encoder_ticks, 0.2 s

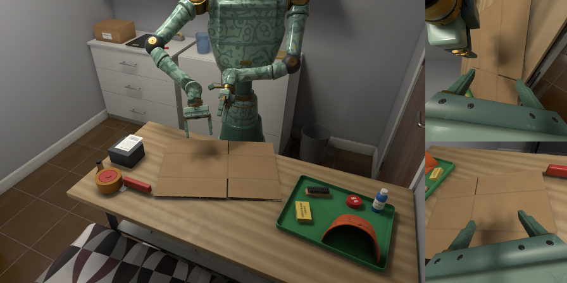R joints 53 44 -92 91 19 -45 90, 527 -211 136, 69 16 -70, 21 -98 -2, 93. L joints 39 0 -91 84 15 -86 17, 400 -115 145, 71 -21 -67, -65 17 -74, 89. Torso joints 500. Base. Camera 1639 -73 919, -80 -6 -60, -5 100 -2
2648,2546,1002,3086,2269,1541,3072,93,2496,2048,1011,3007,2222,1069,2242,89,500,0,0,2048

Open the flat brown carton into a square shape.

2618,2516,1010,3023,2227,1580,3075,68,2489,2023,991,2932,2187,1128,2252,80,500,0,0,2048
